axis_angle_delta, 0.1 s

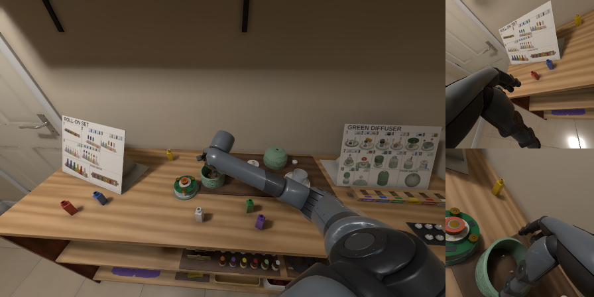R 619 -205 103, -1 -1 -100, 100 -1 -1, 72, tips 17 -13 122, 29 106 124, 6 44 75, -13 40 66. L 427 428 291, -1 1 -100, -100 0 1, 96, tips 17 13 122, 29 -106 123, 6 -107 125, -18 -107 121. Base. Head -25 38. Camera 128 -37 612, 71 -33 -62, -43 -90 0

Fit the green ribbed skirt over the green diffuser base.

right position: 0.0 0.0 0.0; gripper: 8.7; thumb: 0.0 -1.0 -0.5; index: 0.1 1.3 -0.7; middle: 0.0 1.3 2.4; ring: 0.0 0.2 1.5
left position: 0.0 0.0 0.0
base: 0.0 0.0 0.0
head: 0.1 0.0
